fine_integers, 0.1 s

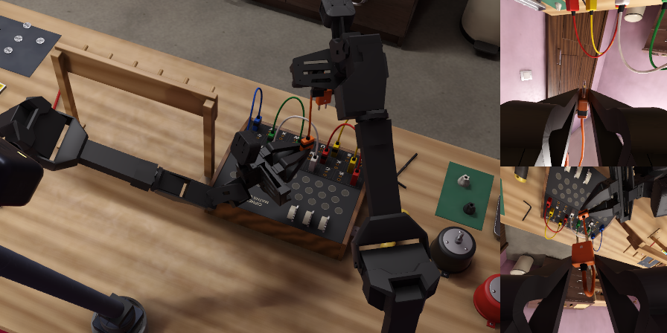R 420 -161 370, 30 30 -91, -64 77 5, 25. L 409 -147 200, 88 -47 6, 48 87 -11, 11. Camera -344 -409 1271, 51 25 -82, 50 -87 4
42040,-16091,37023,-9150,25787,2689,2541,40866,-14676,20034,2943,15005,-4823,1100

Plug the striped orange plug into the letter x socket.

44666,-15569,34950,-10107,25333,3479,2087,41174,-14477,19370,2537,15712,-4912,666
